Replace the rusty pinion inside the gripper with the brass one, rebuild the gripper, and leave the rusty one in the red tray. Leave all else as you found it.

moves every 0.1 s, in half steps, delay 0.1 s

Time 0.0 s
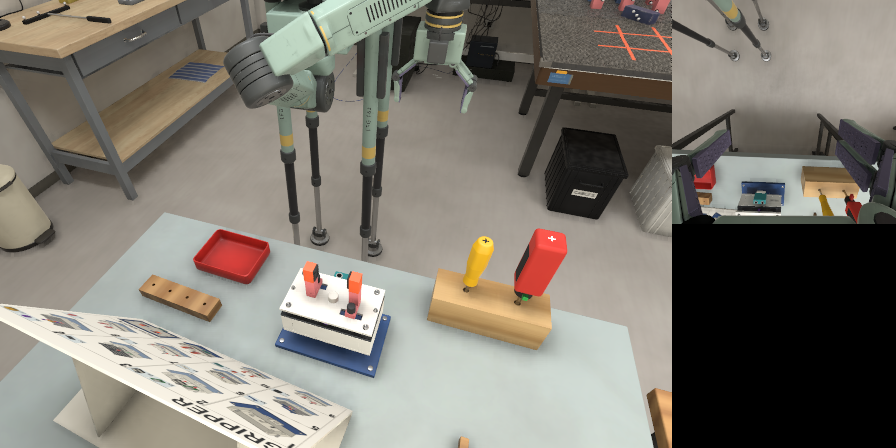C544 R546594431500600500596500471120e466569414

hold
R500494500
R500480500e500482500
R500464500e500464500
R500454502e500454500
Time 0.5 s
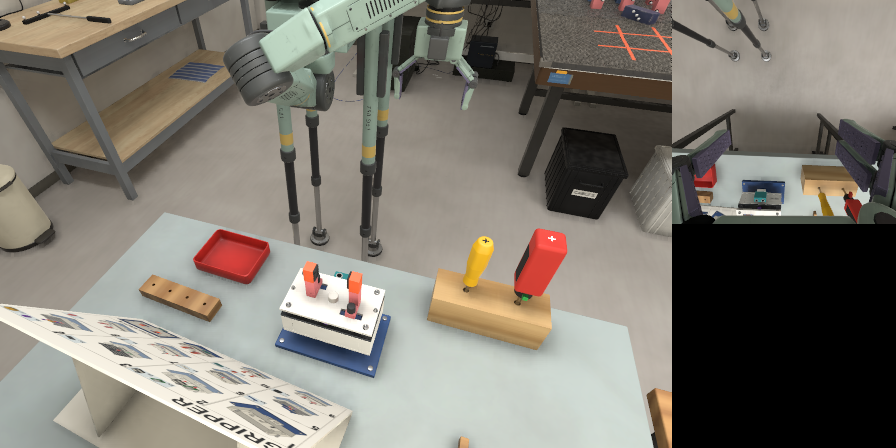C544 R546591431500600500596500471120e466568414

R500458500e500456500
R500468500e498464498
hold
R500496500
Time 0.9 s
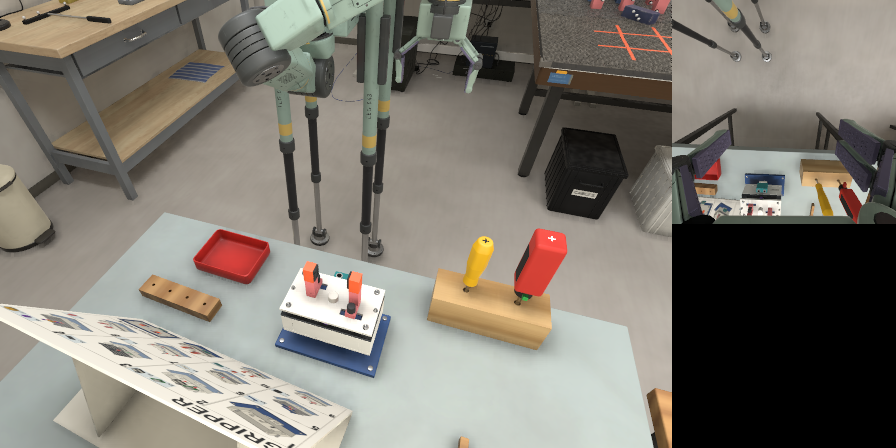C544 R546583432500600500596500471120e466559414

hold
hold
hold
B501501500
B508505500
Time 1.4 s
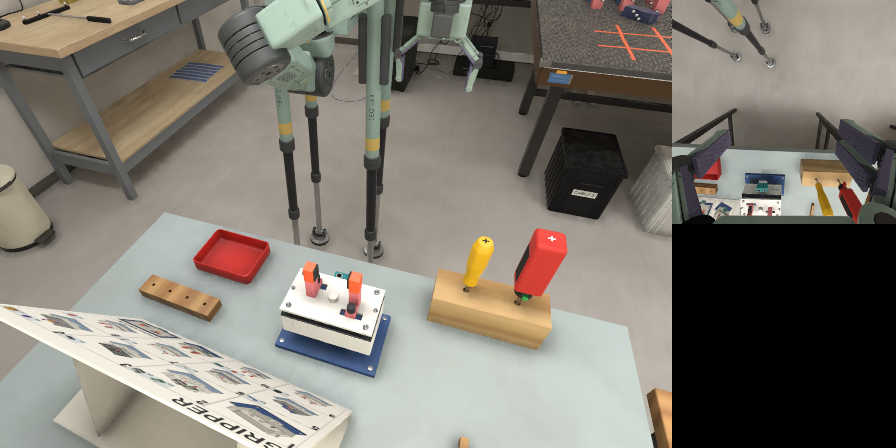C544 R546583431500600500596500471120e466559414

B521514500
B533523500
B540528500
B540528500
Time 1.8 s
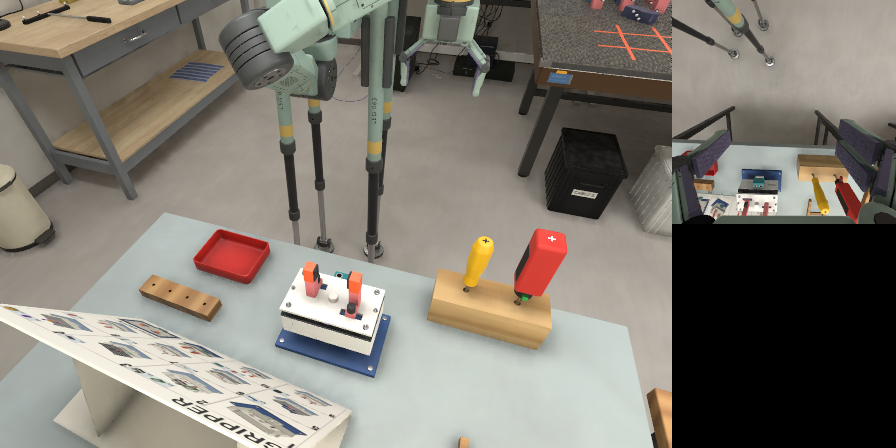C544 R549583423500600500596500471120e468558406

B532522500
B518513500
hold
hold
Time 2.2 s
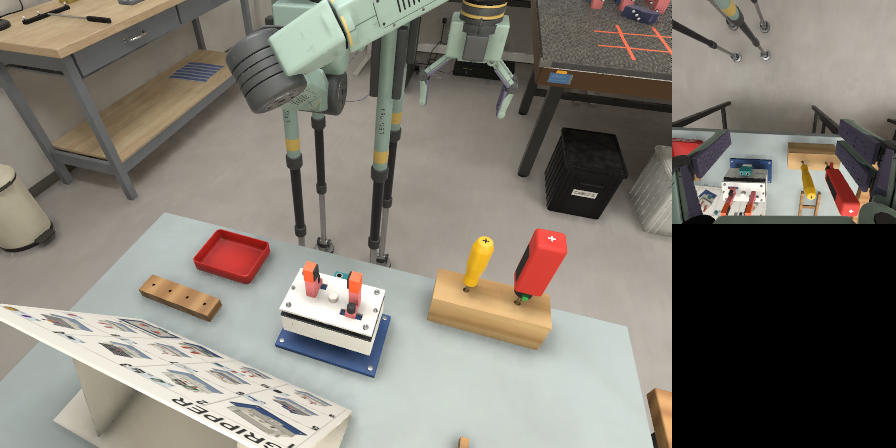C544 R554584407500600501596500471120e473559390

hold
hold
hold
hold
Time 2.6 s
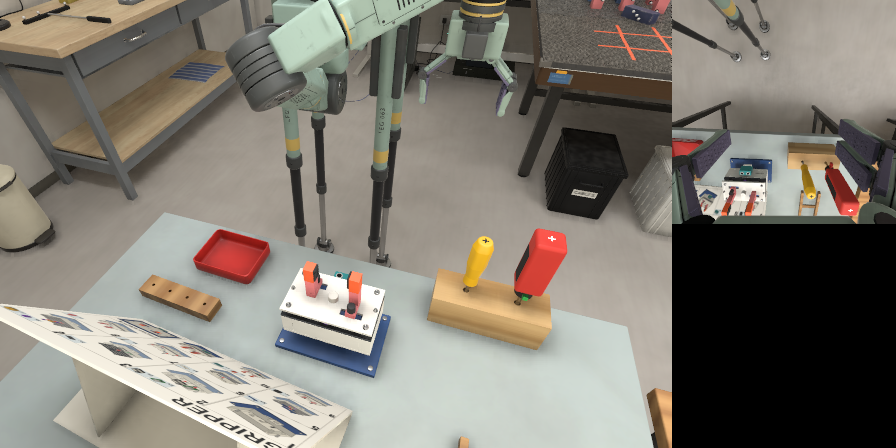C544 R554583408500600500596500471120e473559391

R503500492500504500460
R507502482500512500460
R512506467500522500460
R517506455500530500460
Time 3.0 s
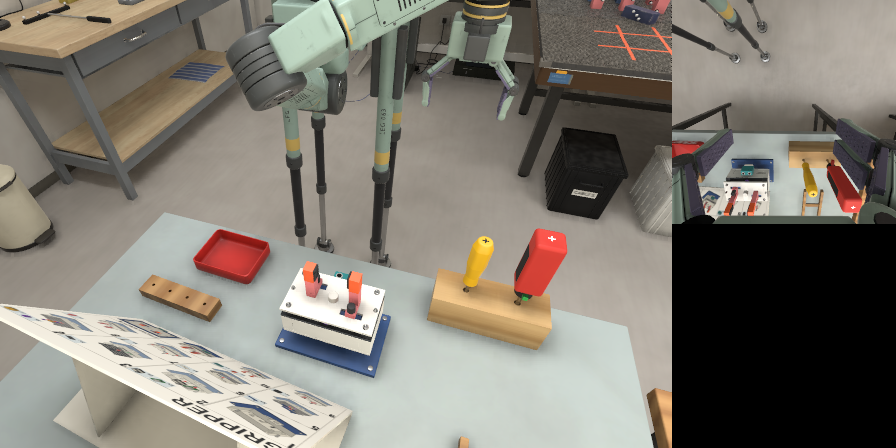C544 R555583406500600500594500466113e473558391

R520508447500536500466
R522508443500538500500
R522508441498538500500
R522508441498540500500
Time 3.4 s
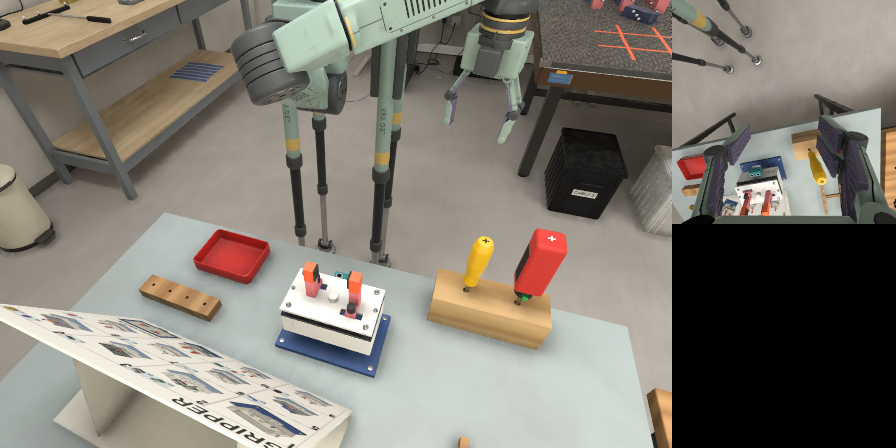C544 R559585395500600501582501443078e475557391

R520508443498540498500
R520508441498540498500
R522508441500538500500
R522508443500538500500
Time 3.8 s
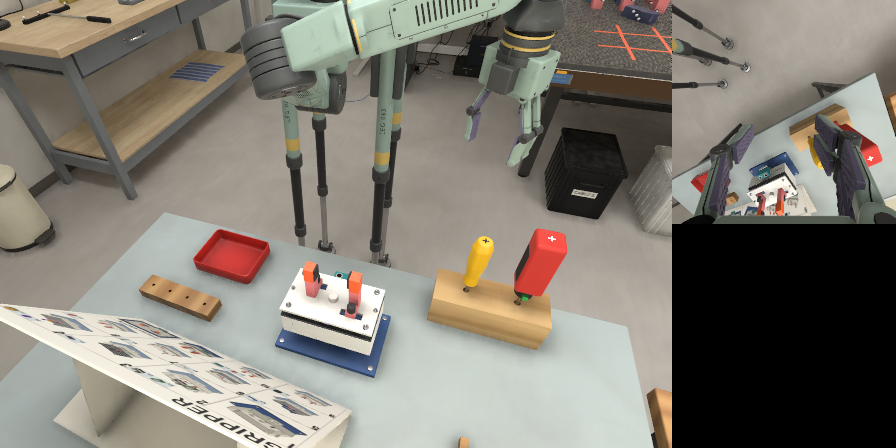C544 R563587383500600500563500423075e478555392

R522508441498538500500
R520508443498538500500
R522508443498538500500
R522508443498538498500
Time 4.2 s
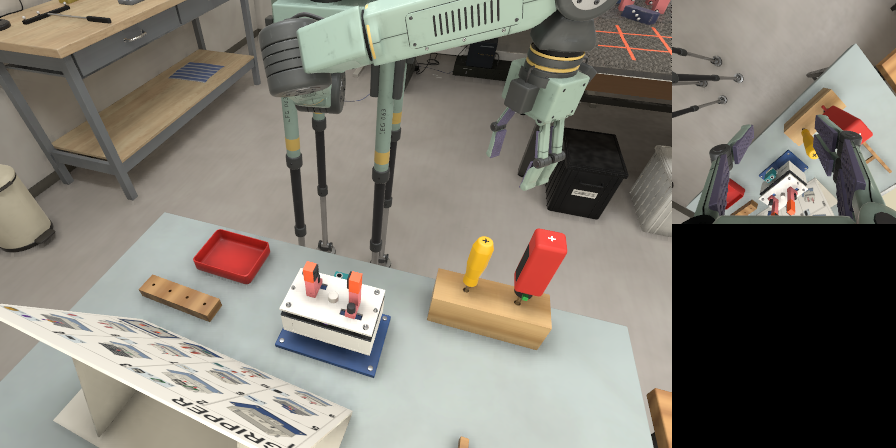C544 R568588371499600501539501408075e484555391

R522508441498538498500
R522508441498538500500
R522508441498540500500
R522508443498540500500
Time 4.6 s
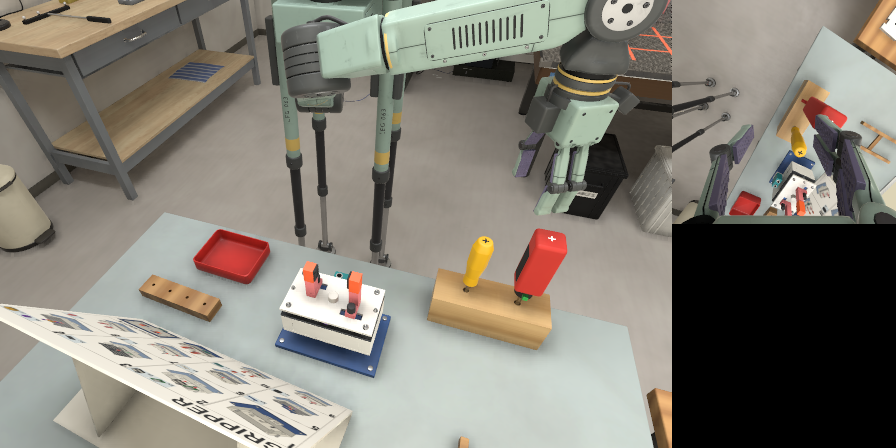C544 R573590358500600500513500401075e492556391

R522508443498540500500
R522508441498538500500
R522508443498536500500
R520508447500534500500
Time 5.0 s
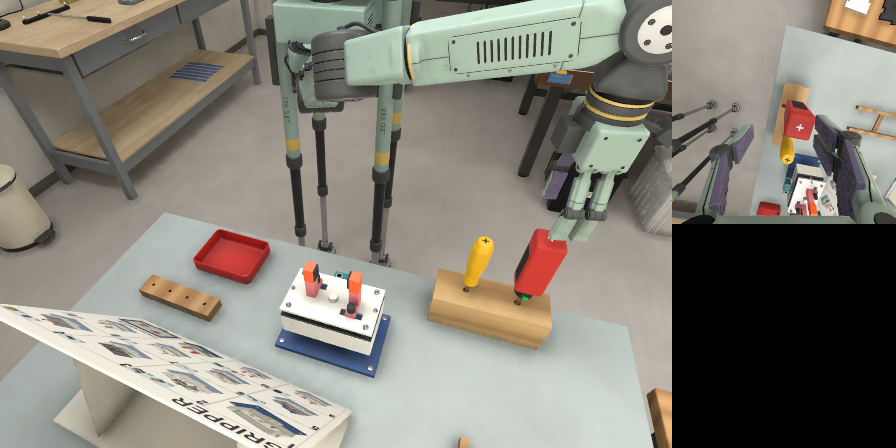C544 R577591347500600500485500401075e502558390

R515506463498526500500
R510504477498518498500
R505502488
hold
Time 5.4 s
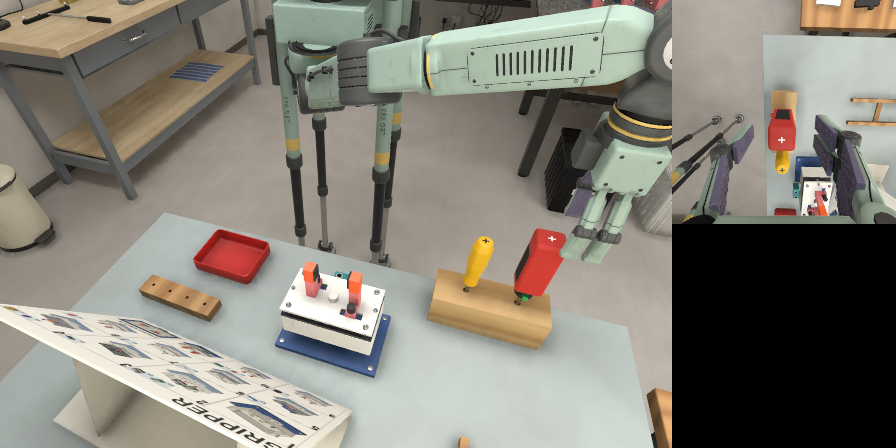C544 R580593340500600500468500405075e511560391

hold
hold
hold
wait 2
R494506504500500502487
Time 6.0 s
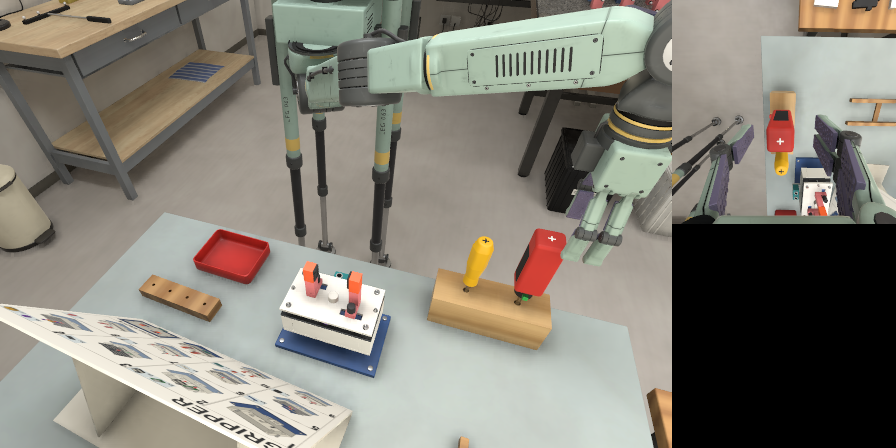C544 R580593339500600500468500405075e511561391

R487518507
R479536511500502500500
R475552514500502500485
R479564513
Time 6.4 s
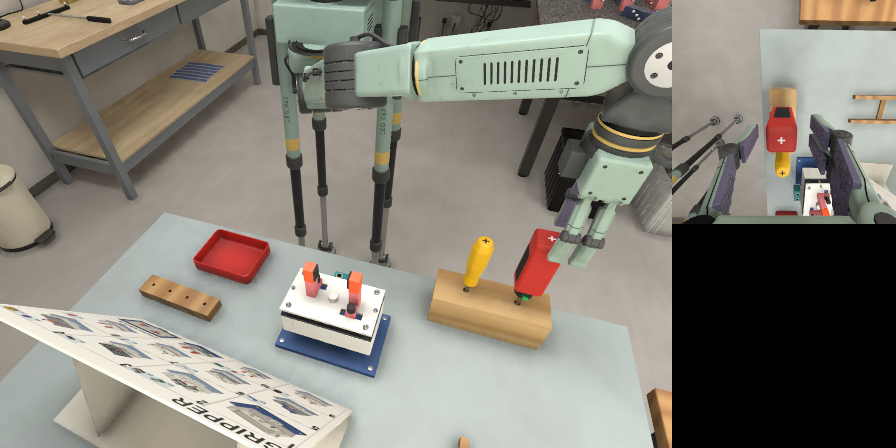C544 R577598341500600499467499406060e506561389

R487572509
R496574502500500500500
R498570500
R500552500
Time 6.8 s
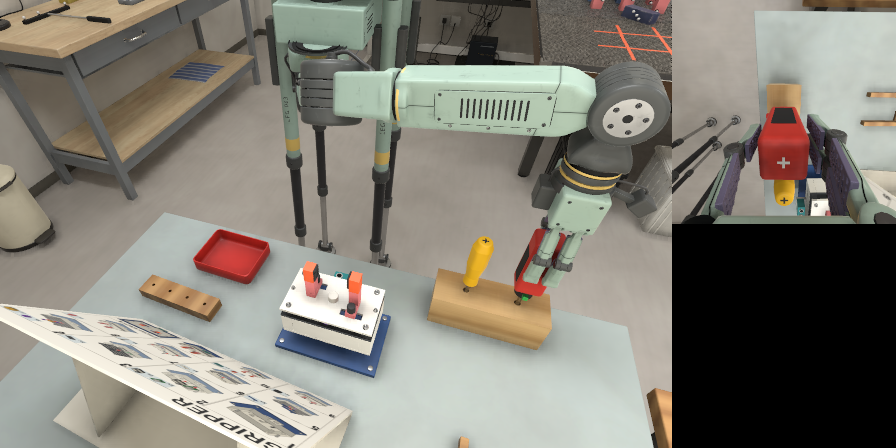C544 R575612342499600499467499406056e497565386

R500536502
R500516500
hold
hold
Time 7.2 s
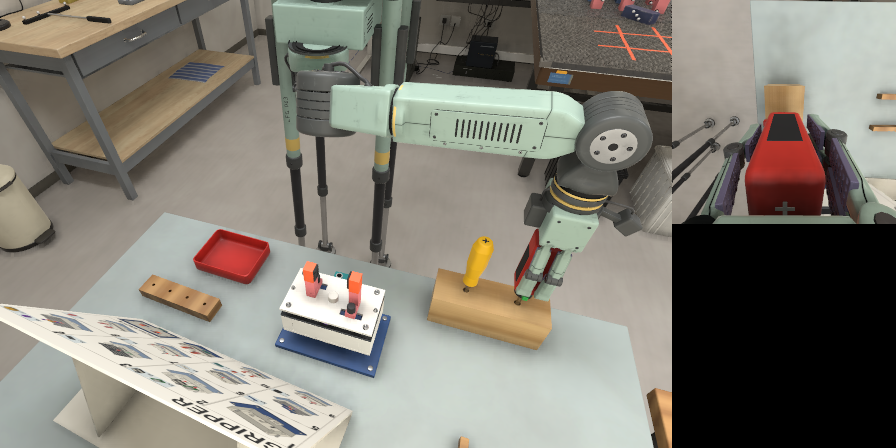C544 R575619343499600499467499406056e496569385

R500500500500500500460
R500500500500500500460
R500500500500500500460
R500500500500500500460
R500500500500500500460
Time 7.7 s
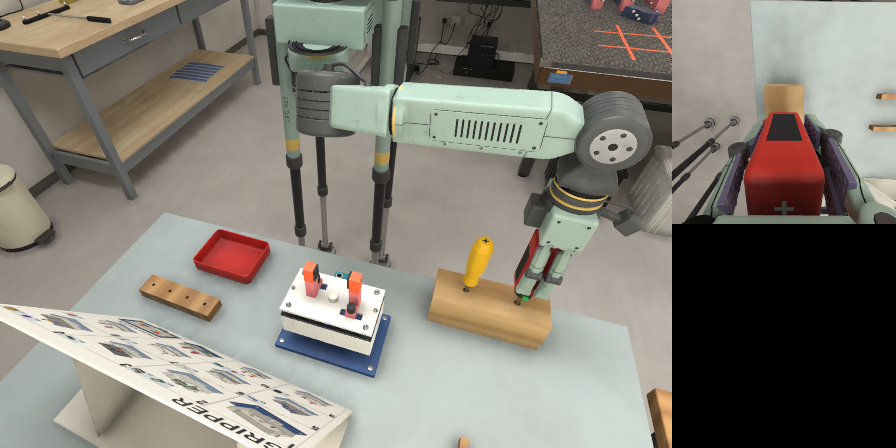C544 R575619343499600499467499406046e495569385

R500500500500500500490
R500500500500500500490
R500500500500500500490
hold
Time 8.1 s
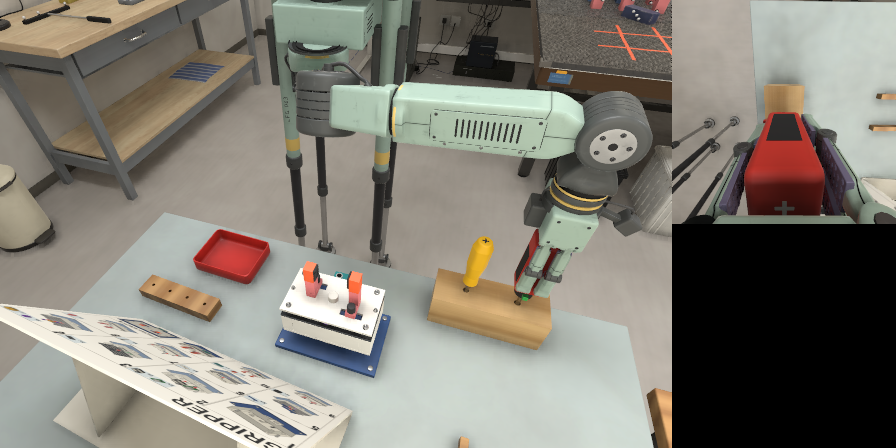C544 R575619343499600499467499406041e495569385

hold
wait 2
R500484500
R500466500
R500436500
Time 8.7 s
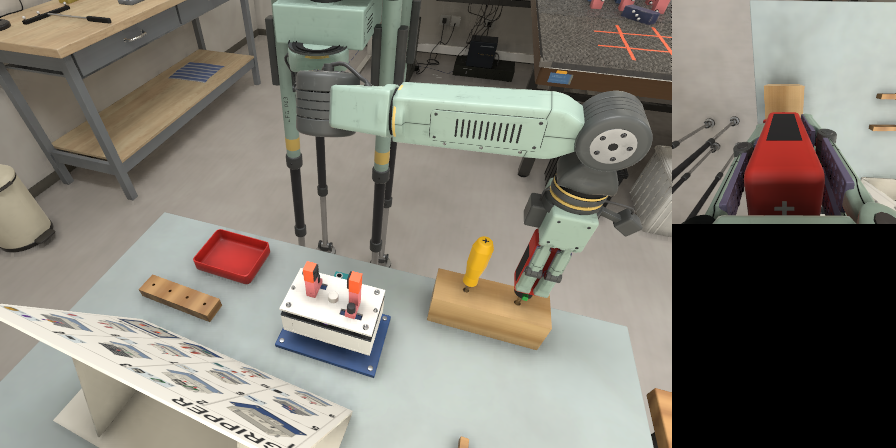C544 R575618342499600499467499406041e496568385

R500410500
R494396496
R485404489
R460430473496500502500
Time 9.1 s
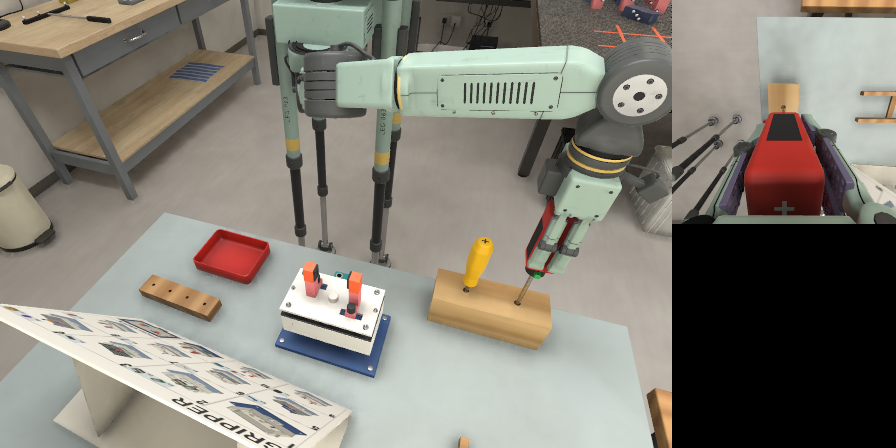C544 R574602342500600499467499406041e499562388

R435456459494500502500
R409478450494500502500
R397492449494500504500
R391500452494500504500
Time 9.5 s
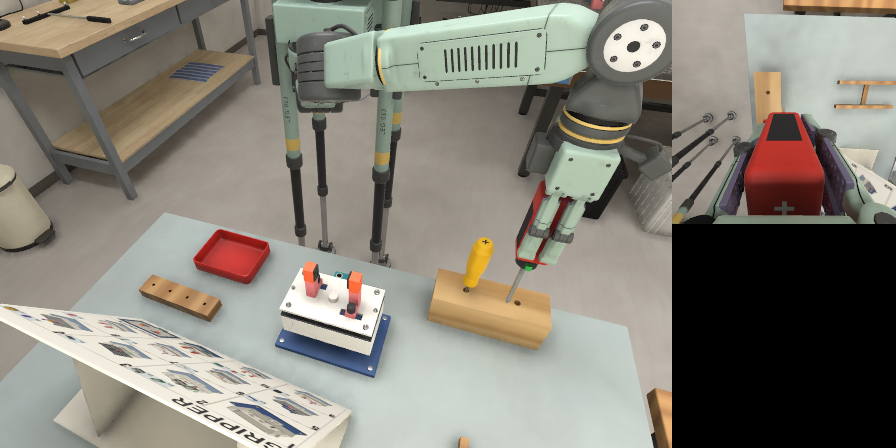C544 R562591335499600496467496406041e495558390

R391502456492500503500
R389504458492502501500
R388506460494502502500
R386508462494500504500
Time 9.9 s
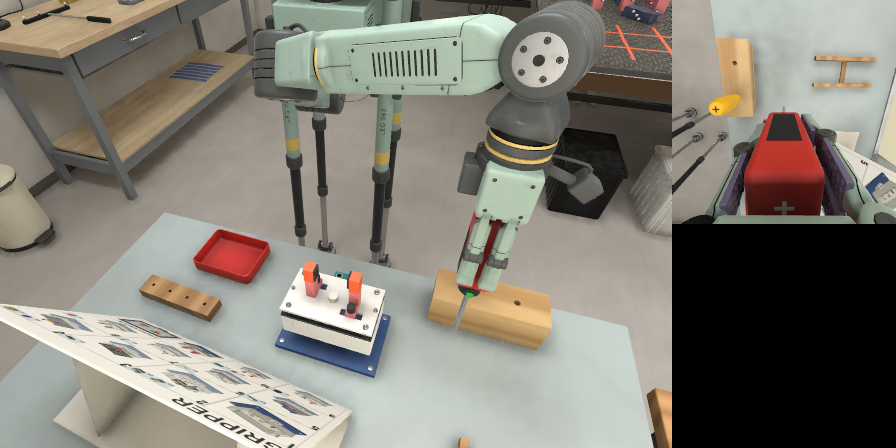C544 R540592325497600491467490406041e479557390

R388510464494500504500e429518509
R392510467492500503500e431522509
R398512469e441516512
R422508475496500502500
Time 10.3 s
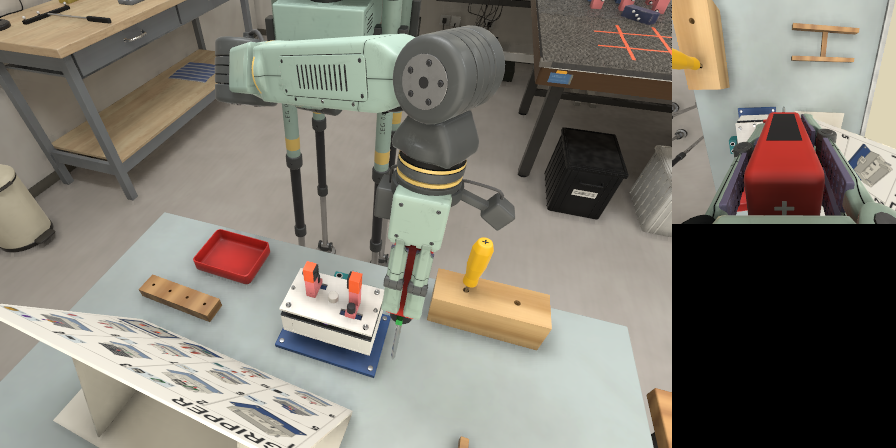C544 R516594317495599486467485407041e464560392

R451504485
R478500493498500502500
hold
hold
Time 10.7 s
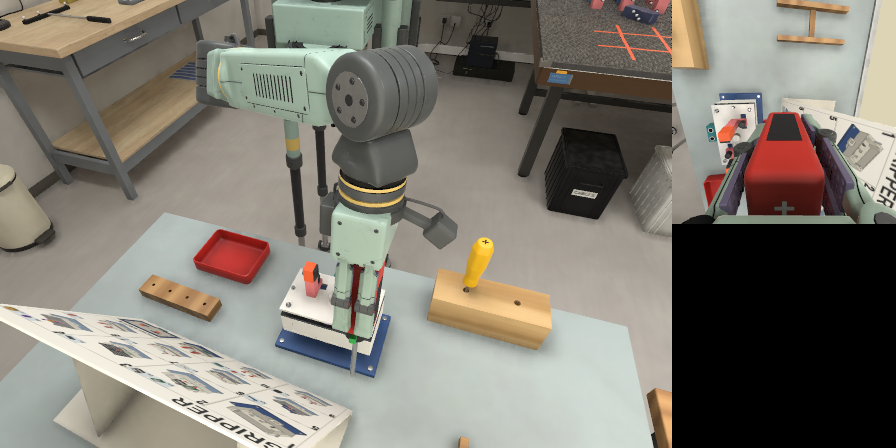C544 R504596313495599484467483407041e458561394

hold
hold
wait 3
R500516504
R501538508
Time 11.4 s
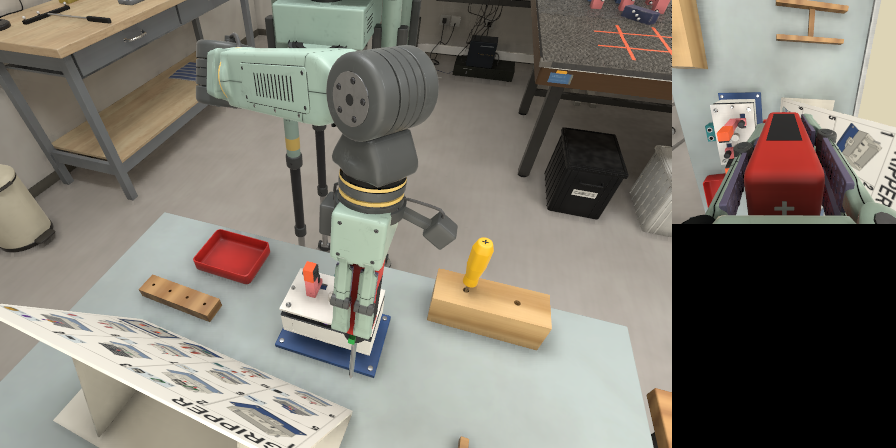C544 R505596313494598484467483407041e458561394

R501566512
R503582516
R503582520
R503568520
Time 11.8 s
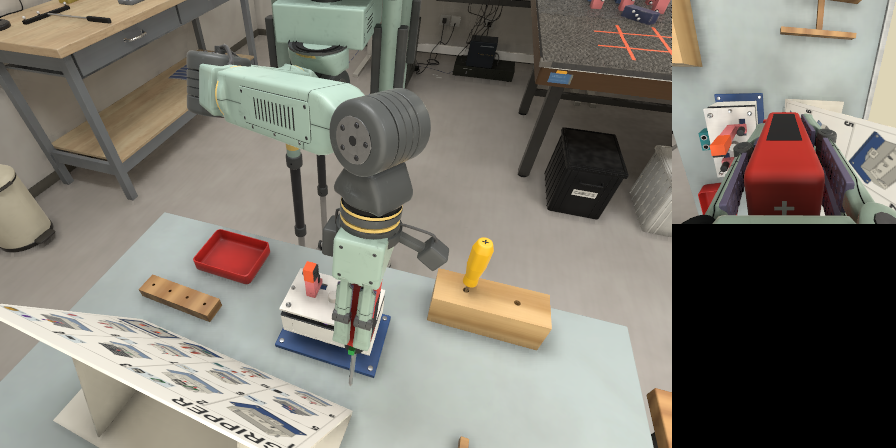C544 R505608315494598483467482407041e452566394

R505544520
R507520519
R507506517
R505502514
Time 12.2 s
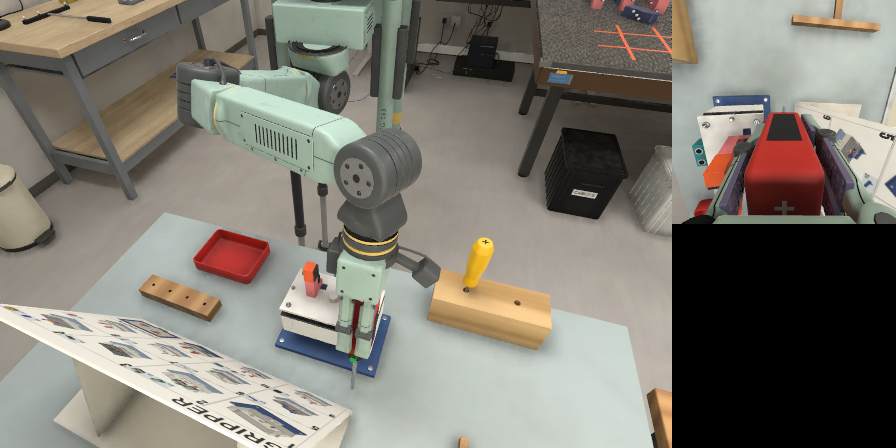C544 R506619319494598483467482407041e448569395

hold
hold
R500496500
hold
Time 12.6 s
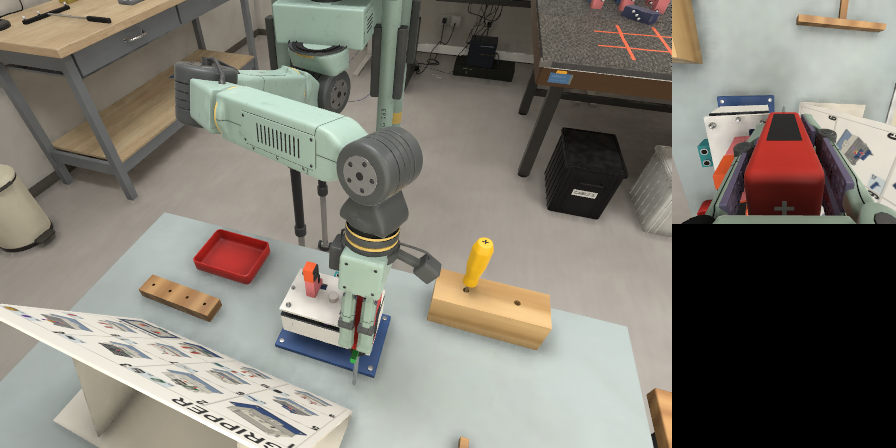C544 R506620321494598484467483407041e447569395

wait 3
R500496502
hold
R500498502498500500500
hold
R500498500
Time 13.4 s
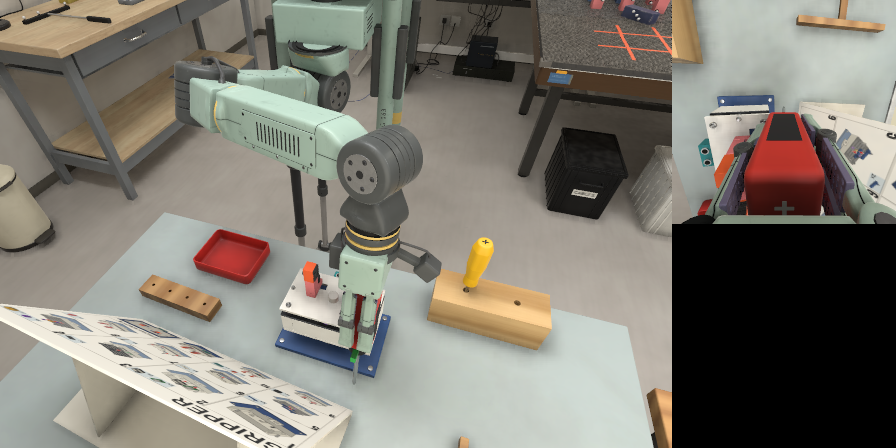C544 R506619321494598483467482407041e447569396

R498494496
R497490490
R495472488
R495448486
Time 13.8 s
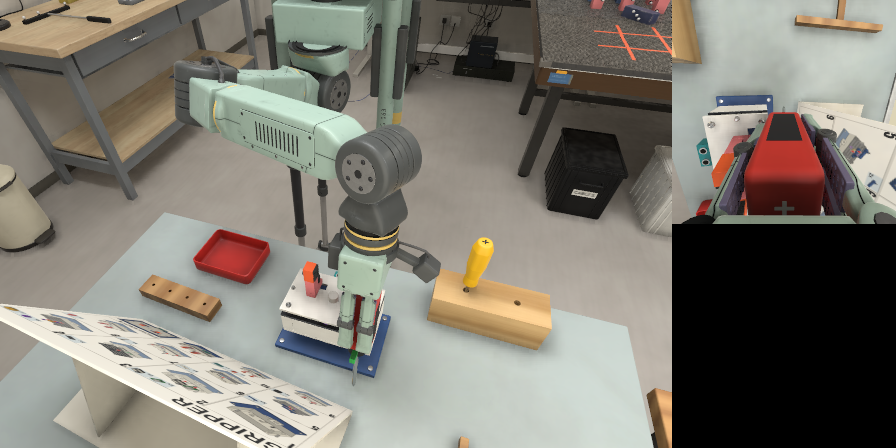C544 R506619320494598483467482407041e447569395

R498420494
R504402504
R509396521502500500500
R512410535504500498500
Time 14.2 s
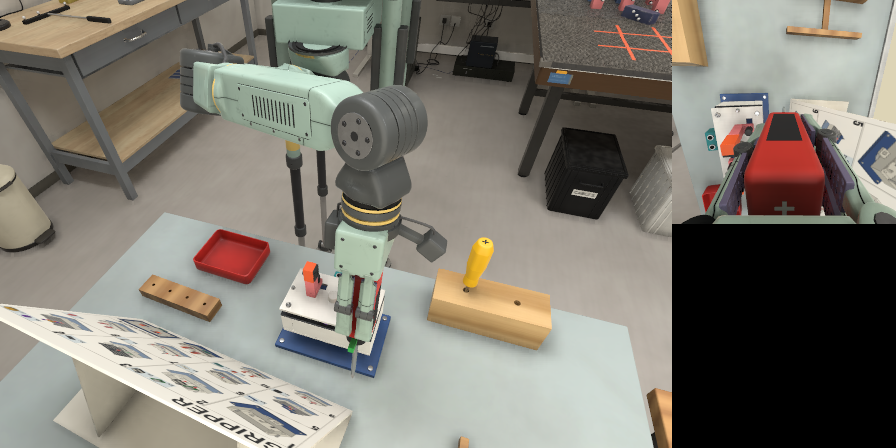C544 R506604319495598483467482407041e451563396

R514440537512500495500
R512472529523500492500
R509496517525500492500
R506506506518500495500
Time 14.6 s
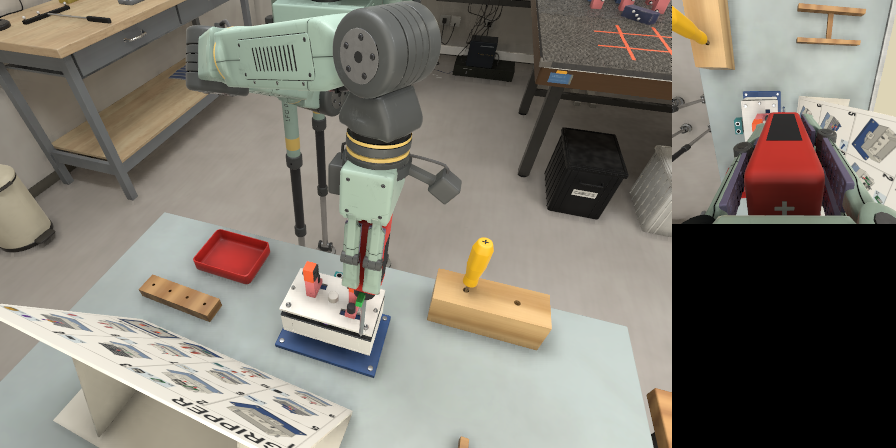C544 R508591326498600491467491406041e455558397

R502506502
hold
R500500500500500500500
hold
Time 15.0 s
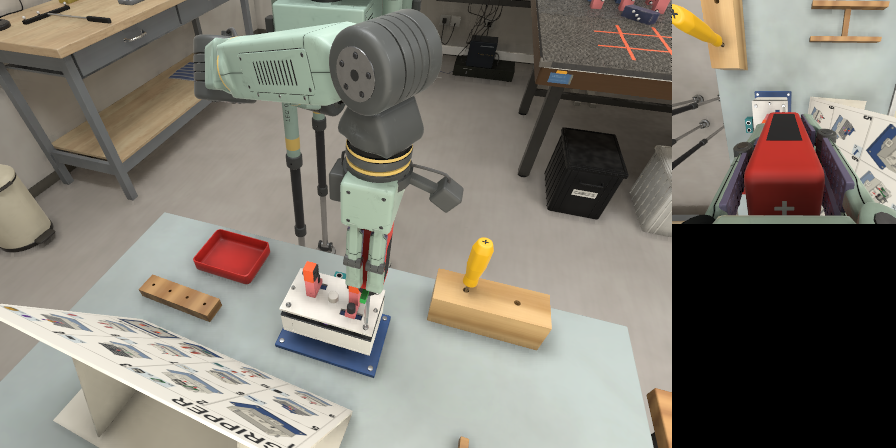C544 R509592326500600499467499406041e457560395

hold
R500502500
R500506500
R500512500
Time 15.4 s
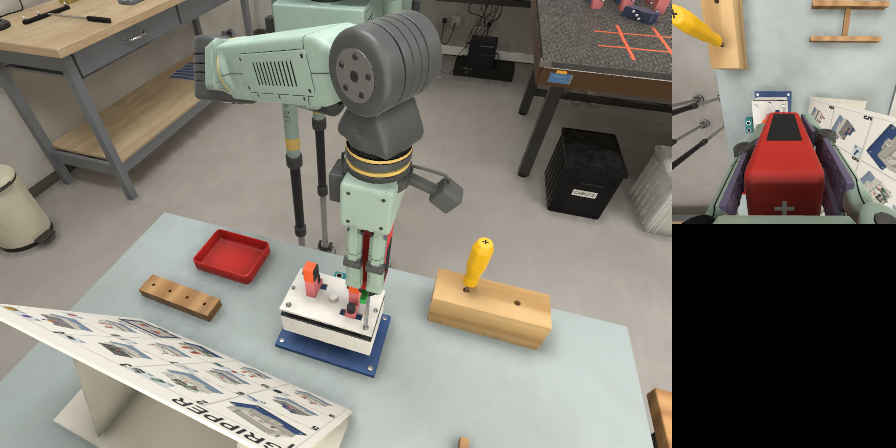C544 R509592326500600500467500406041e457560395

R500514502
R500512500
R500512500
hold
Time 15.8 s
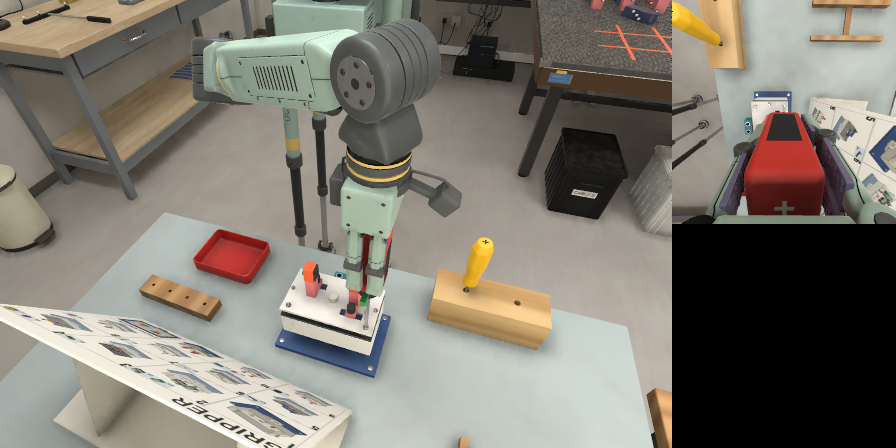C544 R509594327500600499467499406041e456561395

hold
hold
hold
hold
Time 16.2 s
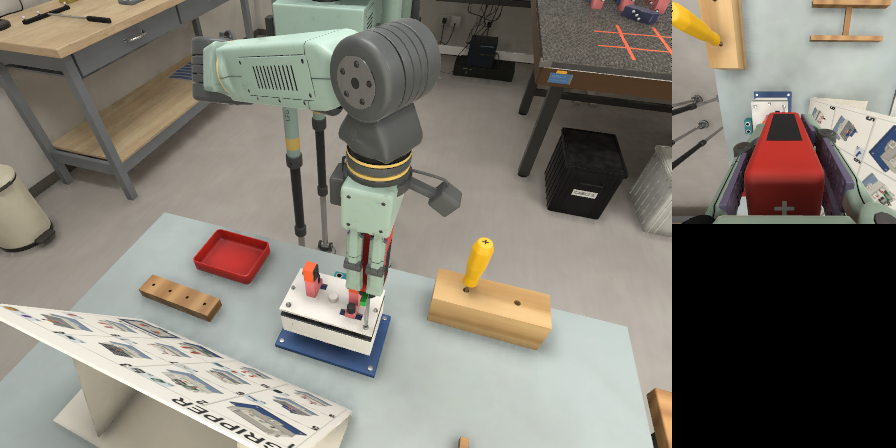C544 R509594327500600499467499406041e456561395

R500512498
hold
hold
hold
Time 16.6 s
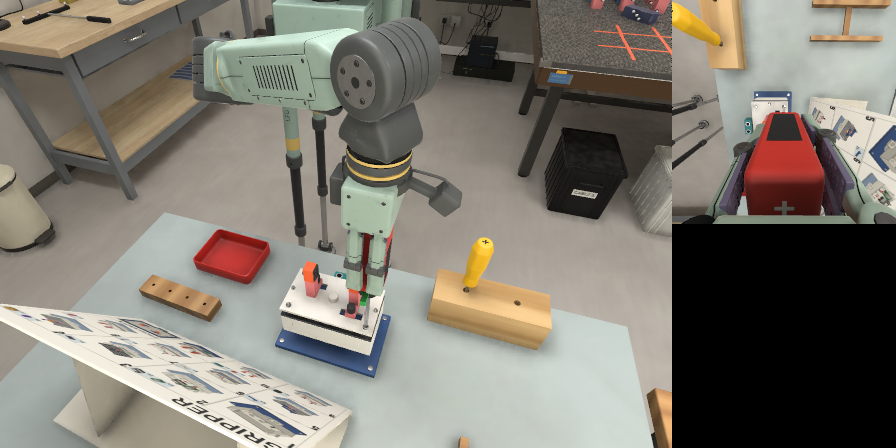C544 R509594327500600499467499406041e456561395

R498512498
hold
hold
hold
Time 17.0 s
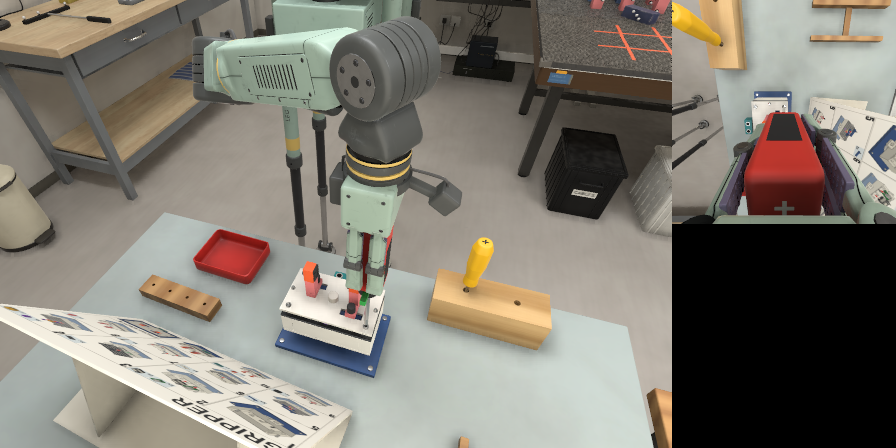C544 R509594327500600499467499406041e456561395

R500512498
hold
hold
hold
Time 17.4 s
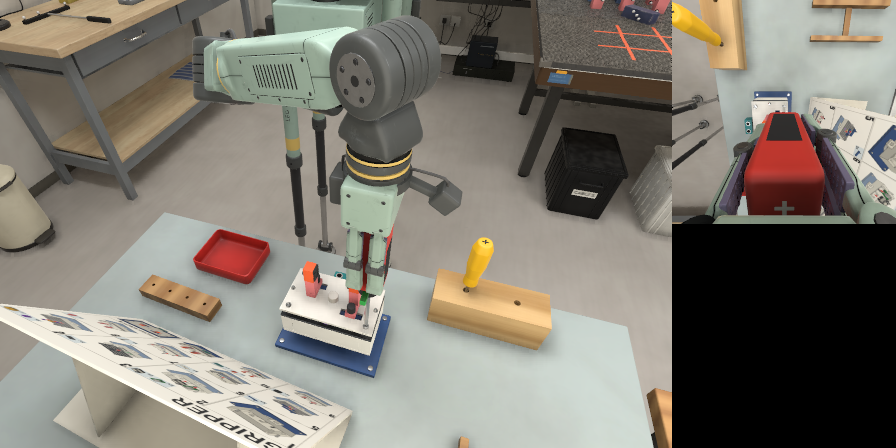C544 R509593327500600499467499406041e457561395

hold
hold
hold
R500512498
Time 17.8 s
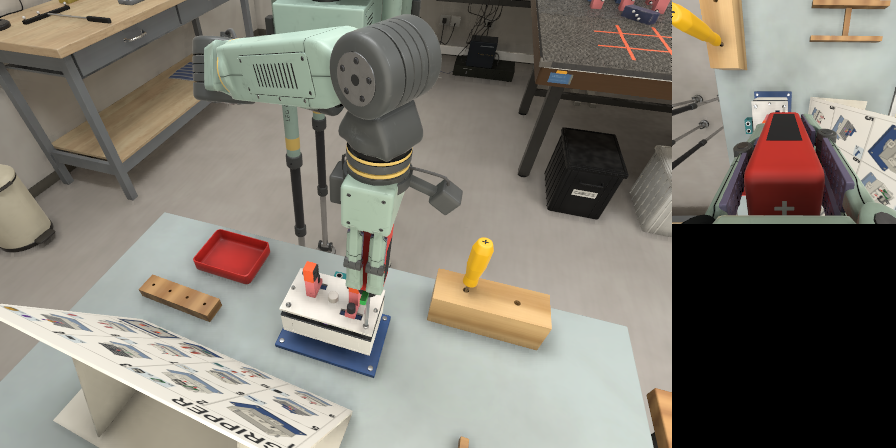C544 R509593327500600499467499406041e457561395

hold
hold
hold
hold
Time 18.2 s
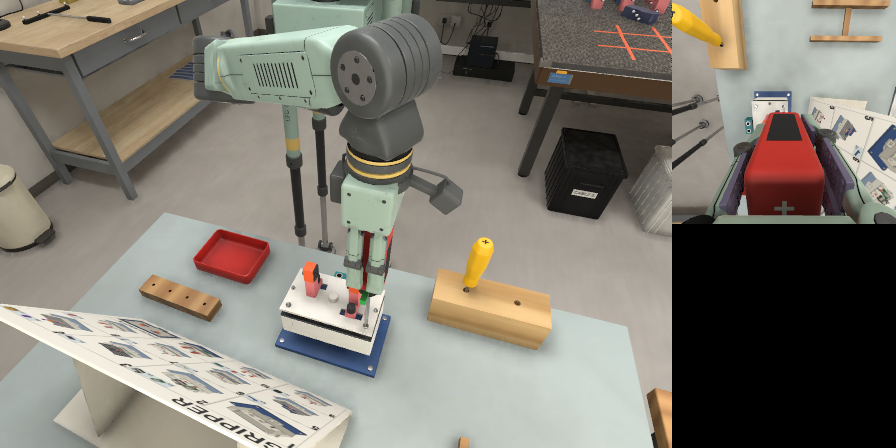C544 R509593327500600499467499406041e457560395

hold
hold
hold
hold
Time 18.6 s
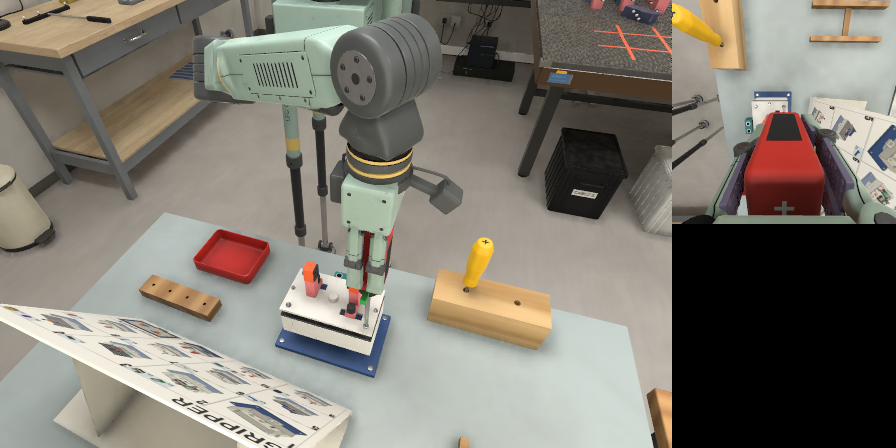C544 R509593327500600499467499406041e457560395

hold
hold
R498498498
R496486500
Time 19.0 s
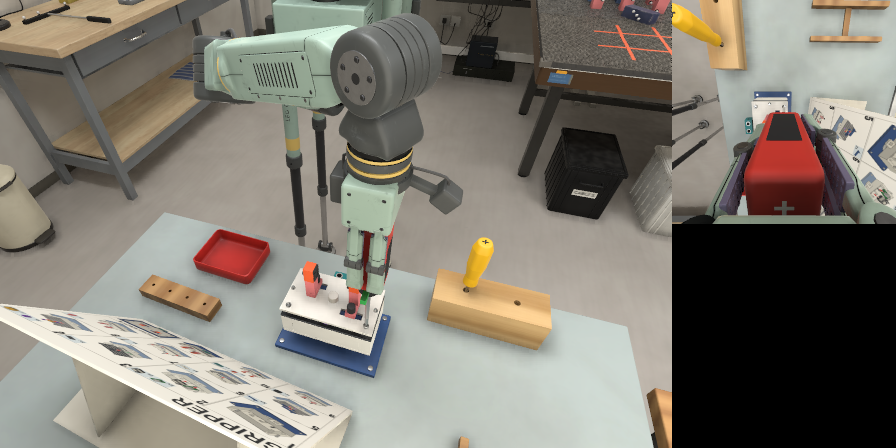C544 R509593327500600499467499406041e457560395

R490480503
R475480508
R447490514
R418496520
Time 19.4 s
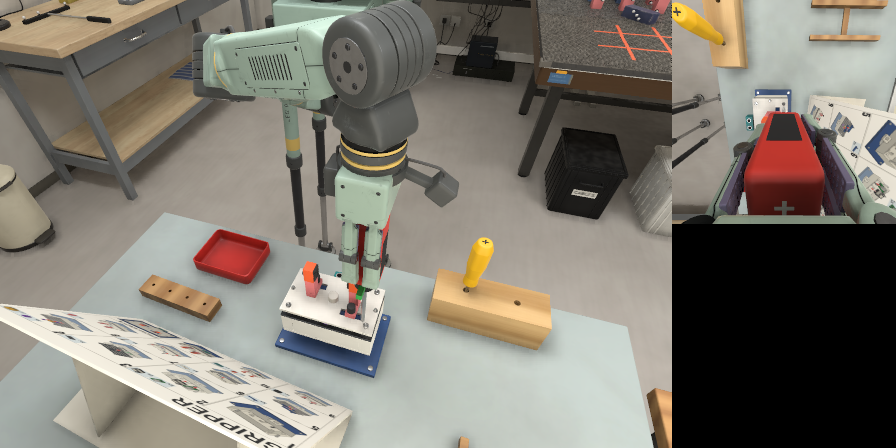C544 R507590327500600499467499406041e456559396

R406500528
R409500534
R419504535
R430506531
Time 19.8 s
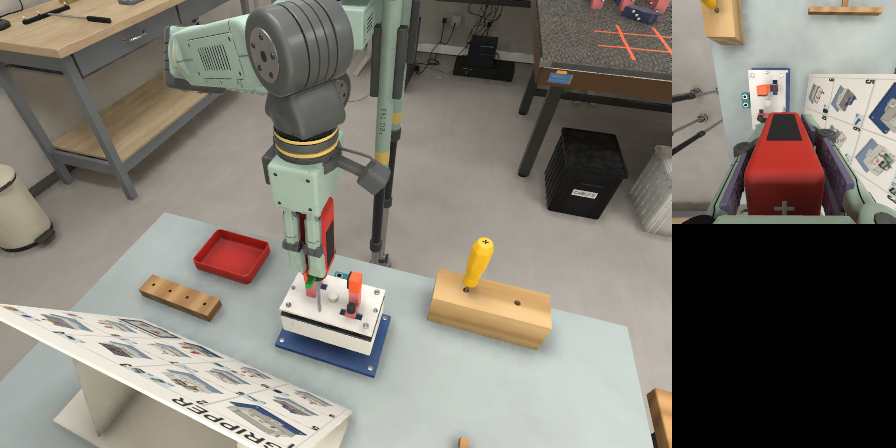C544 R489590332500600499467499406041e442559404

R454508521
R477506510
R494504504
R498500502
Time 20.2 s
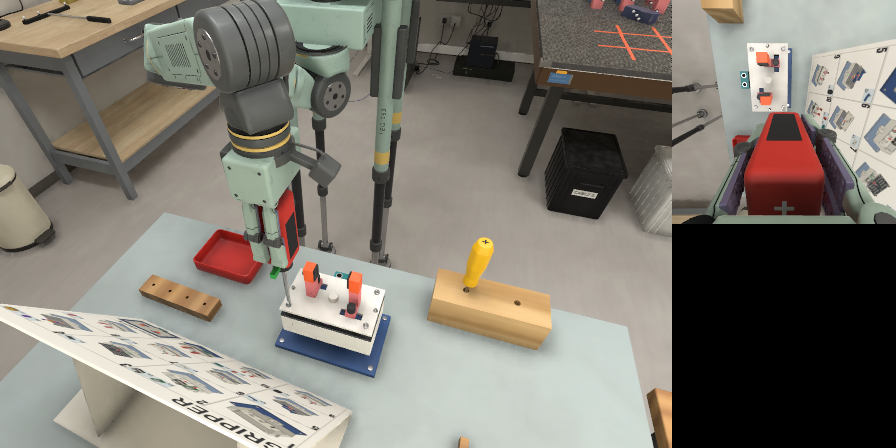C544 R479592337500600499467499406041e434561410

hold
hold
R500502500500500498500
R500506500
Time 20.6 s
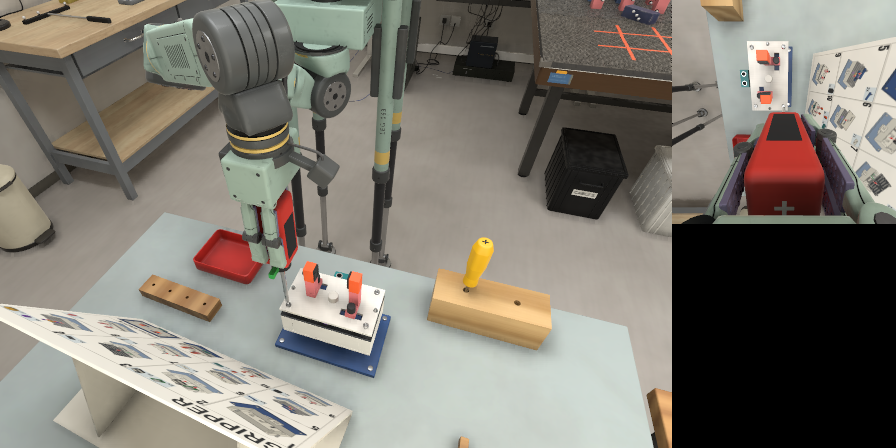C544 R478592337500600500467500406041e434561410

R500512500
R500514500
R502512500
hold
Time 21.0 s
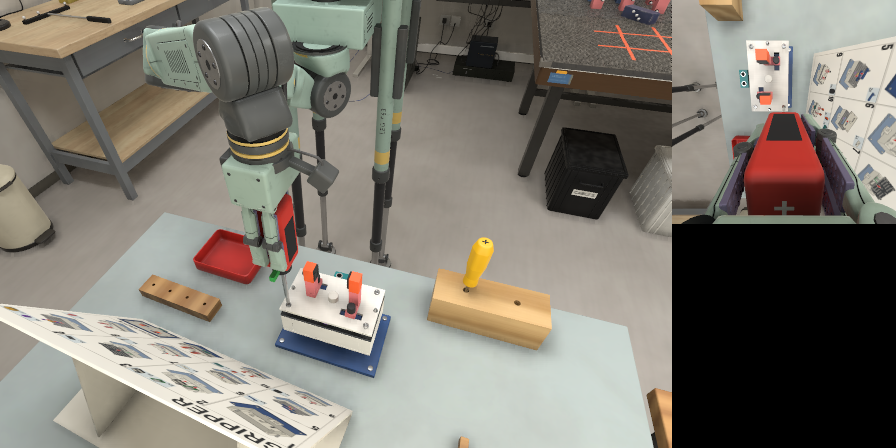C544 R478594337500600499467500406041e433562410

R500512498
hold
hold
hold
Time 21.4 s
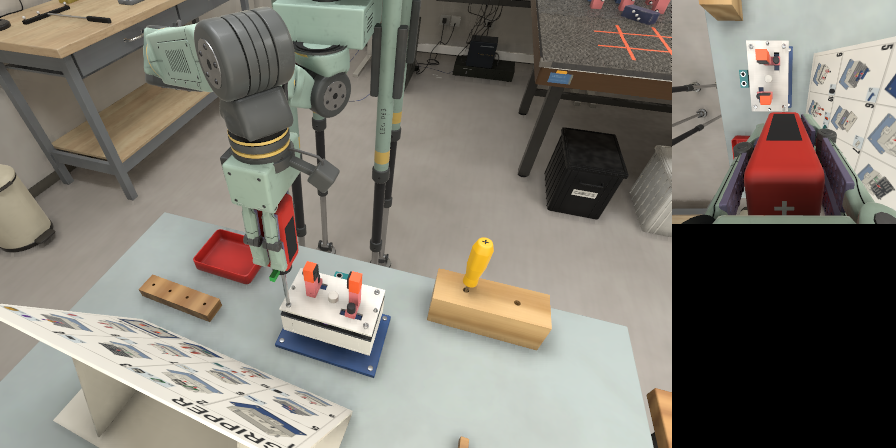C544 R479594337500600499467500406041e433562410

hold
hold
R500512498
hold
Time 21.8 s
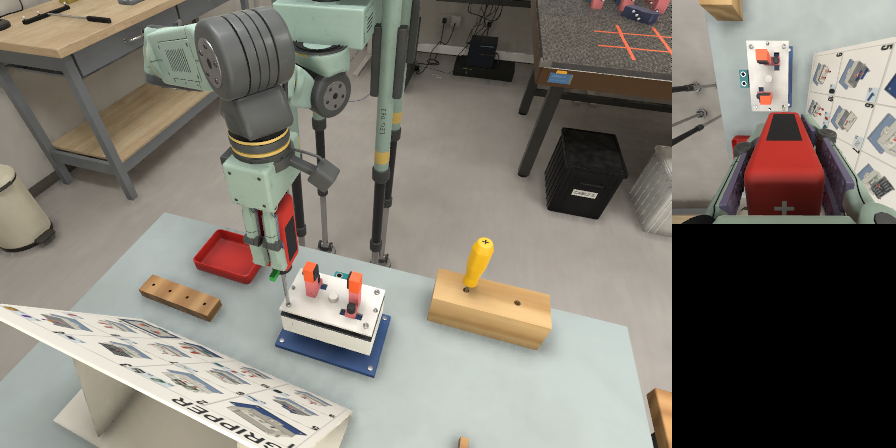C544 R479594337500600499467499406041e433562410

hold
hold
R500512498
hold
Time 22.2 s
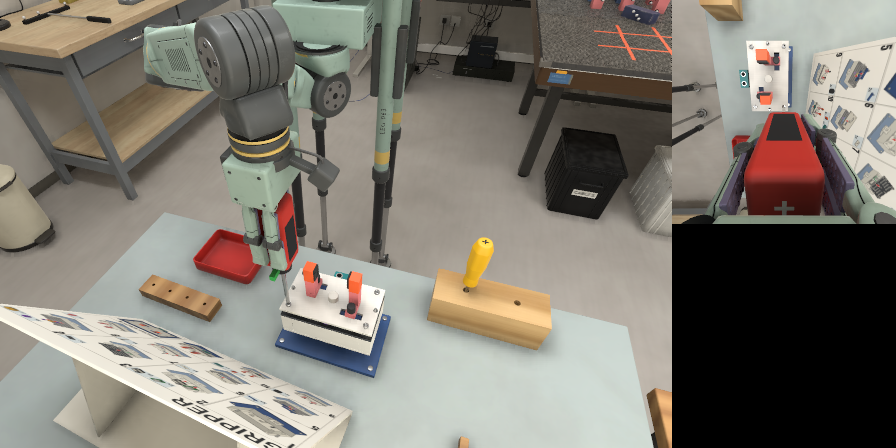C544 R479594337500600499467499406041e433561410

hold
hold
hold
R500512498
